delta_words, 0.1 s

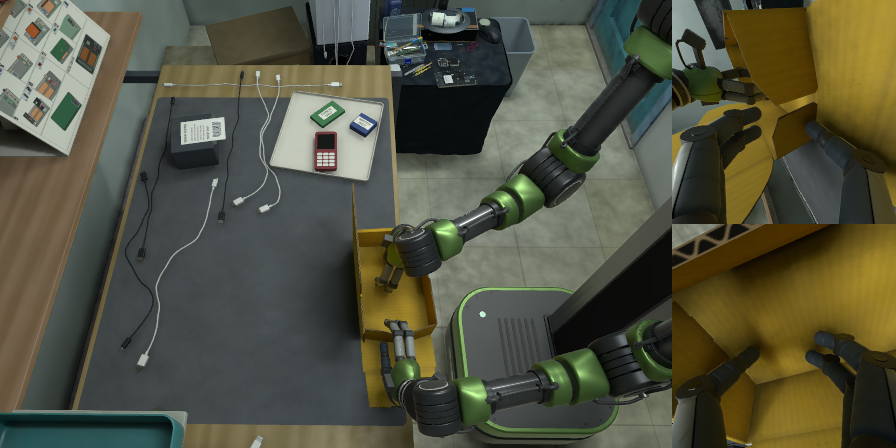R 104 1070 509, -25 97 1, -19 -4 -98, 54, tips 0 -35 144, 12 41 145, -12 31 146. L 101 1036 335, -18 41 90, -26 86 -44, 49, tips 0 33 146, 12 -33 146, -12 -32 147. Base. Camera 1890, -1 86 51, 100 1 0

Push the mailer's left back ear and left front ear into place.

R right 1 down 19 away 2 ccw 1 close 15t500503501i500492501m500502500 L down 5 away 45 tipnear 4 ccw 2 tipleft 3 close 1t500499500i500500500m500500500 B500500500
